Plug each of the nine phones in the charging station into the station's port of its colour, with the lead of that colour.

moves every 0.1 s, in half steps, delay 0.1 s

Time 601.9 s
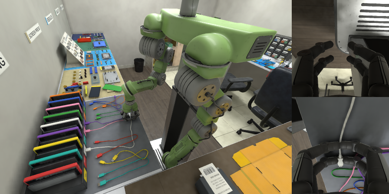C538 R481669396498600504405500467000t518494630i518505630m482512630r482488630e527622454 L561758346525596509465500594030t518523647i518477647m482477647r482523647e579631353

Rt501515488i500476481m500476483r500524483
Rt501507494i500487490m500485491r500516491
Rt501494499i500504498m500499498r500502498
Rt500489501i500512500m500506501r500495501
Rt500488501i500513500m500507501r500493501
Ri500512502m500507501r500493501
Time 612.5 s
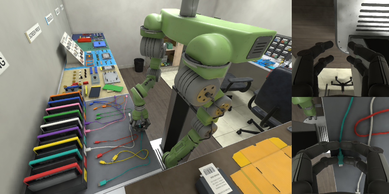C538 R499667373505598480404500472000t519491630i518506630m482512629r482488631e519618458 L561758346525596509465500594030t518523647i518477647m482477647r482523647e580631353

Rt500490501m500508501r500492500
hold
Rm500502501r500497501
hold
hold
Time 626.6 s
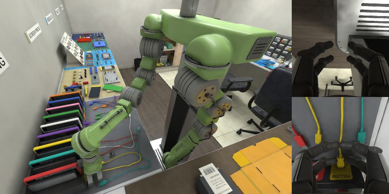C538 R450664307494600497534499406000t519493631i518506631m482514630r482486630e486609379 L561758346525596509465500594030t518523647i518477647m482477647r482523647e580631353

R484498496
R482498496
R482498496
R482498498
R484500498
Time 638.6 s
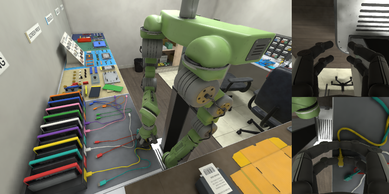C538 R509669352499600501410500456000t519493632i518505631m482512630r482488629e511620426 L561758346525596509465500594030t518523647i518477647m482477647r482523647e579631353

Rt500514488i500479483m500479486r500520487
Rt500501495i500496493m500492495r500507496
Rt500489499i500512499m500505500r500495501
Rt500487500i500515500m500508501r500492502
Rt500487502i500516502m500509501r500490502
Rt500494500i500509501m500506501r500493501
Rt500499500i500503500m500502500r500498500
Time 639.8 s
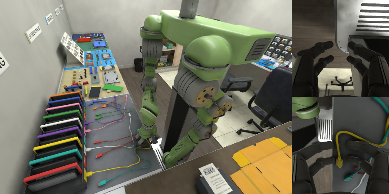C538 R509669352499600501410500456025t519480631i518520630m482521630r482480631e511620426 L561758346525596509465500594030t518523647i518477647m482477647r482523647e579631353

hold
R500498502
R500492500
R499486498500498500500
R489478493500490500500
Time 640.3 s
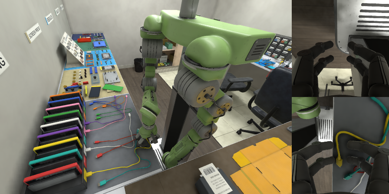C538 R509667351499600501410500456025t519480631i518520630m482521630r482480631e511620426 L561758346525596509465500594030t518523647i518477647m482477647r482523647e579631353

R474472488500478500500
R454476479500460500500
R431484471502444500500
R417488468501434502500
R411492468500428502500
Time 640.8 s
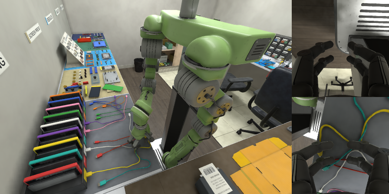C538 R497662346499600502431500428025t519480631i518520630m482521630r482480631e509618420 L561758346525596509465500594030t518523647i518477647m482477647r482523647e579631353

R407492469500426502500
R407492469500426502500e470494456
R405492469500424502500
R402492470499424504500
R406492471499428504500
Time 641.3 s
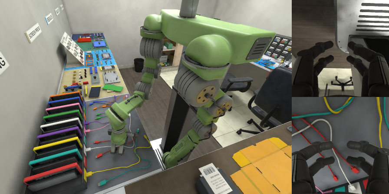C538 R472660337497600501494500400025t519480631i518520630m482521630r482480631e501618407 L561758346525596509465500594030t518523647i518477647m482477647r482523647e579630353

R411492475499434504500
R430494481498448501500
R454496487498466501500
R477498494500482502500
hold
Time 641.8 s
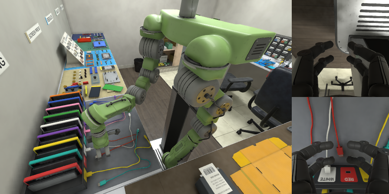C538 R453658331497600498540500408025t519480631i518520630m482521630r482480631e491618397 L561758346525596509465500594030t518523647i518477647m482477647r482523647e579630353

hold
R502498500
hold
R500512502500494500500
R499526506500486498500
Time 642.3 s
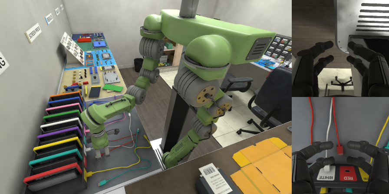C538 R453659331496600498542500409025t519480631i518520630m482521630r482480631e491618396 L561758346525596509465500594030t518523647i518477647m482477647r482523647e579630353

R501538506500484498500
R501544506500484498500
R501536504500490498500
R500522502
R501512502
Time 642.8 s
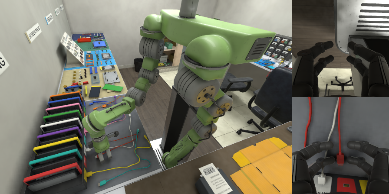C538 R452668332498600499552500415025t519480631i518520630m482521630r482480630e491623398 L561758346525596509465500594030t518523647i518477647m482477647r482523647e579630353

R501506502
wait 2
Rt500505500i500496500m500496500r500504500
Rt500506500i500495500m500495500r500505500
hold
Ri500495500m500495500r500504500
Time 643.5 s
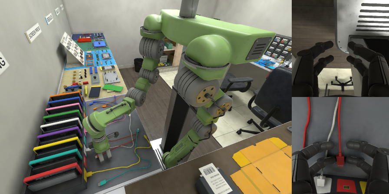C538 R452669332498600499552501415019t519483630i518518630m482518630r482482630e491623398 L561758346525596509465500594030t518523647i518477647m482477647r482523647e579630353

Rt500502500i500495500m500495500r500504500
Rt500502500i500495500m500495500r500504500
Rt500503500i500495500m500501500r500499500
Rt500503500i500495500
Rt500504500i500495500
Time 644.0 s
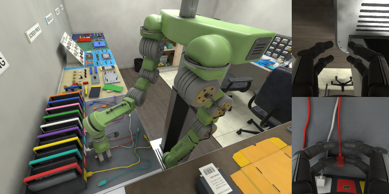C538 R452669332498600499552500415008t519487630i518511631m482514631r482484631e491623398 L561758346525596509465500594030t518523647i518477647m482477647r482523647e579630353

Rt500504500i500495500
Rt500504500i500495500
Rt500504500i500495500
Ri500495500
Rt500504499i500494499
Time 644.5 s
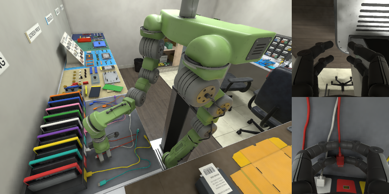C538 R452669332498600499552500415000t519491631i518506631m482516631r482483630e491623398 L561758346525596509465500594030t518523647i518477647m482477647r482523647e579630353

Rt500502498i500495497m500496498r500503499
Rt500509493i500485489m500485492r500514493
Rt500515487i500476480m500476484r500523485
Rt500518485i500474477m500475482r500526482
Rt500517487r500525483
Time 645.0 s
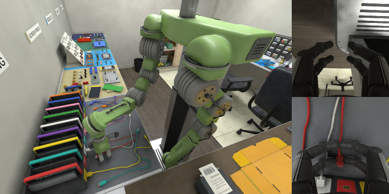C538 R452669332498600499552500415000t519493630i518505630m482512629r482484629e491623398 L561758346525596509465500594030t518523647i518477647m482477647r482523647e579630353

Ri500475479m500476483
hold
hold
R500490502
R501478502
R501460502496500499500
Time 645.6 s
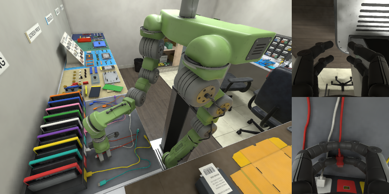C538 R452668332498600499552500415000t519493630i518504630m482513629r482485629e491623398 L561758346525596509465500594030t518523647i518477647m482477647r482523647e579630353

R503442505492500498500
R508422510484500496500
R515408516477500494500
R517398523467500492500
R520392527461500491500
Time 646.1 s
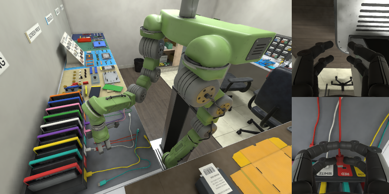C538 R454651334500599488552489415000t519493630i518504630m482513629r482485629e492618402 L561758346525596510465500594030t518523647i518477647m482477647r482523647e579630353

R522390530459500492500
R519392531457498492500
R518392535457496492500
R517392539457496492500e514492544
R515392541458496494500e508498537 Le500502500
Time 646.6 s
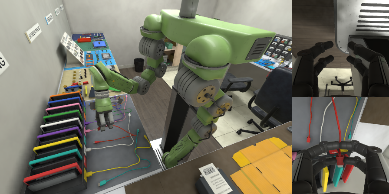C538 R460622341507587451551455427000t519493630i518504630m482513629r482485629e496614417 L561758346525596509465500594030t518523647i518477647m482477647r482523647e579630353

R514394543458494494500e507496532
R514392544458494494500e498496526 Le498498500
R514390544461492493500e486496517
R514388543462492489500
R514384543464492487500
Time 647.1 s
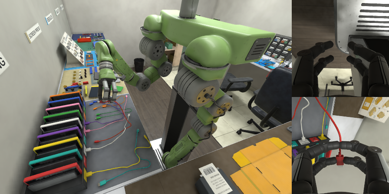C538 R464592352514562422551428452000t519493630i518504630m482513629r482485629e497613425 L561758346525596509465500594030t518523647i518477647m482477647r482523647e579630353

R516384543464490485500
R518384543466490486500
R517382541468492486500
R518380537471494491500
R519382533476496496500
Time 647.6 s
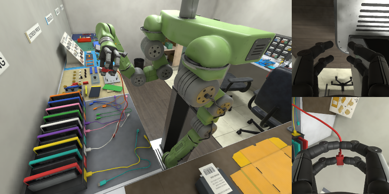C538 R469560363525533409544412481000t519493630i518504630m482513629r482485629e490606428 L561758346525596509465500594030t518523647i518477647m482477647r482523647e579630353

R521382532480498499500m500475483
R520390527485498503500
R519402523487500503500i500474479
R515428516491500502500m500475482r500526483
R508454510493500502500
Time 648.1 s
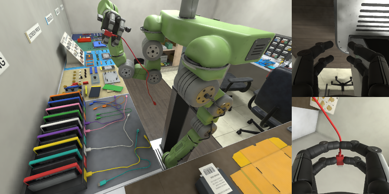C538 R474530371527518406545411496000t519493630i518504630m482512630r482485629e473593431 L561758346525596509465500594030t518523647i518477647m482477647r482523647e579630353

R503478505
Rt499517487
hold
Ri500474478
hold
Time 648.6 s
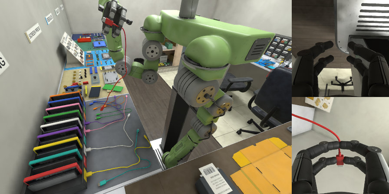C538 R475524372527516405546411498000t518493630i518504631m482513630r482485629e470590432 L561758346525596509465500594030t518523647i518477647m482477647r482523647e579630353

hold
R500498498
hold
R500500498
hold
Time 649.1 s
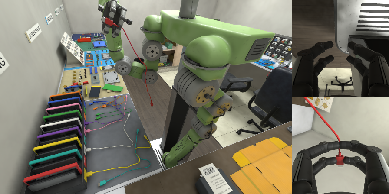C538 R475524372527516405545411498000t518493630i518504631m482513630r482485629e470590432 L561758346525596509465500594030t518523647i518477647m482477647r482523647e579630353

hold
hold
hold
hold
hold
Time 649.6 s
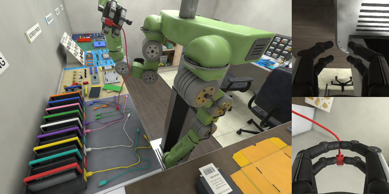C538 R475524372527516405545411498000t518493630i518504631m482513630r482485629e470590432 L561758346525596509465500594030t518523647i518477647m482477647r482523647e579630353

hold
hold
hold
hold
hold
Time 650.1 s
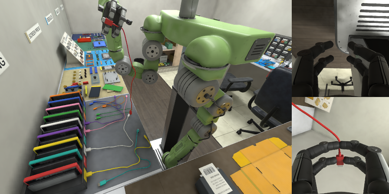C538 R475524372527516405545411498000t518493630i518504631m482513630r482485629e470590432 L561758346525596509465500594030t518523647i518477647m482477647r482523647e579630353

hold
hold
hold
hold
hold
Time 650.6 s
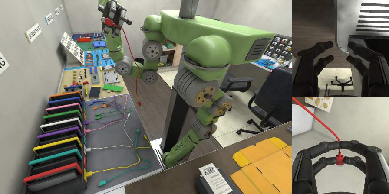C538 R475524372527516405545411498000t518493630i518504631m482513630r482485629e470590432 L561758346525596509465500594030t518523647i518477647m482477647r482523647e579630353

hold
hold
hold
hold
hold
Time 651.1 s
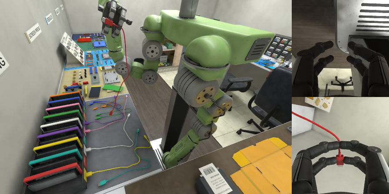C538 R475524372527516405545411498000t518493630i518504631m482513630r482485629e470590432 L561758346525596509465500594030t518523647i518477647m482477647r482523647e579630353

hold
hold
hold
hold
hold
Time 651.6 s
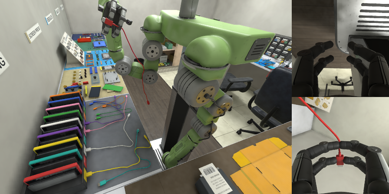C538 R475524372527516405545411498000t518493630i518504631m482513630r482485629e470590432 L561758346525596509465500594030t518523647i518477647m482477647r482523647e579630353

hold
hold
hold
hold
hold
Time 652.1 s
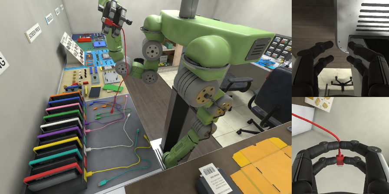C538 R475524372527516405545411498000t518493630i518504631m482513630r482485629e470590432 L561758346525596509465500594030t518523647i518477647m482477647r482523647e579630353

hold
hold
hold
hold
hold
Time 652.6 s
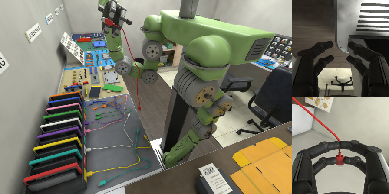C538 R475524372527516405545411498000t518493630i518504631m482513630r482485629e470590432 L561758346525596509465500594030t518523647i518477647m482477647r482523647e579630353

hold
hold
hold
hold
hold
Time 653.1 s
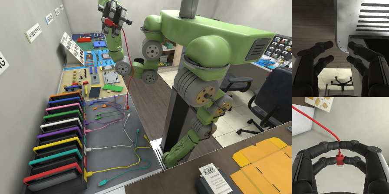C538 R475524372527516405545411498000t518493630i518504631m482513630r482485629e470590432 L561758346525596509465500594030t518523647i518477647m482477647r482523647e579630353

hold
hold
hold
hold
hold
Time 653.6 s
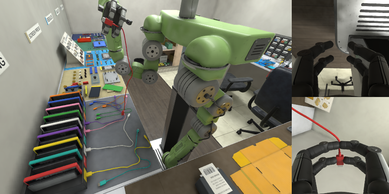C538 R475524372527516405545411498000t518493630i518504631m482513630r482485629e470590432 L561758346525596509465500594030t518523647i518477647m482477647r482523647e579630353

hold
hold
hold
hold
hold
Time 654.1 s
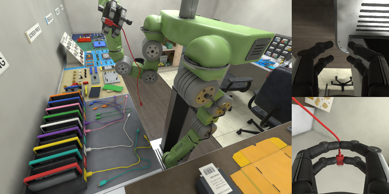C538 R475524372527516405545411498000t518493630i518504631m482513630r482485629e470590432 L561758346525596509465500594030t518523647i518477647m482477647r482523647e579630353

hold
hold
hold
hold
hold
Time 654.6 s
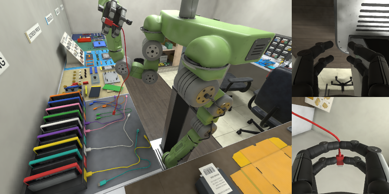C538 R475524372527516405545411498000t518493630i518504631m482513630r482485629e470590432 L561758346525596509465500594030t518523647i518477647m482477647r482523647e579630353

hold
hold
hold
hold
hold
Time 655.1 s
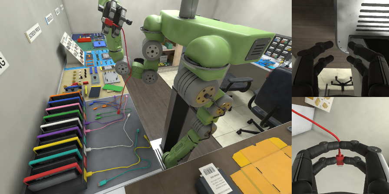C538 R475524372527516405545411498000t518493630i518504631m482513630r482485629e470590432 L561758346525596509465500594030t518523647i518477647m482477647r482523647e579630353

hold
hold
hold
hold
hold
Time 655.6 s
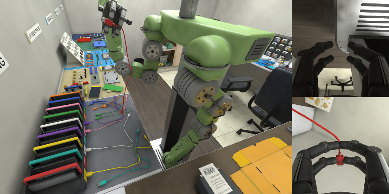C538 R475524372527516405545411498000t518493630i518504631m482513630r482485629e470590432 L561758346525596509465500594030t518523647i518477647m482477647r482523647e579630353

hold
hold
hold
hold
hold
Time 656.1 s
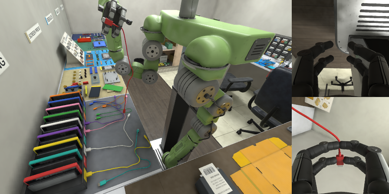C538 R475524372527516405545411498000t518493630i518504631m482513630r482485629e470590432 L561758346525596509465500594030t518523647i518477647m482477647r482523647e579630353

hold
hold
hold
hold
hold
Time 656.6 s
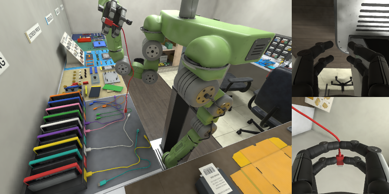C538 R475524372527516405545411498000t518493630i518504631m482513630r482485629e470590432 L561758346525596509465500594030t518523647i518477647m482477647r482523647e579630353

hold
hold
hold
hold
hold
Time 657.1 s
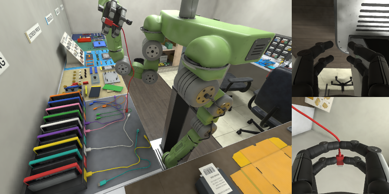C538 R475524372527516405545411498000t518493630i518504631m482513630r482485629e470590432 L561758346525596509465500594030t518523647i518477647m482477647r482523647e579630353

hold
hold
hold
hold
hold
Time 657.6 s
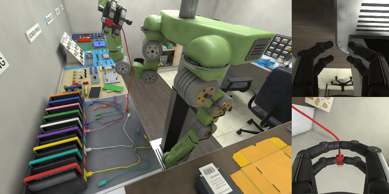C538 R475524372527516405545411498000t518493630i518504631m482513630r482485629e470590432 L561758346525596509465500594030t518523647i518477647m482477647r482523647e579630353

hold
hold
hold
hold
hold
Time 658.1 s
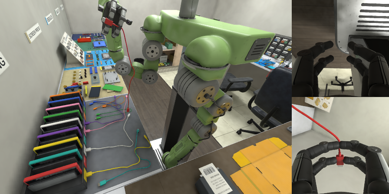C538 R475524372527516405545411498000t518493630i518504631m482513630r482485629e470590432 L561758346525596509465500594030t518523647i518477647m482477647r482523647e579630353

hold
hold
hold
R503504503501500494500e494506501
R505510505505500487500e489510502
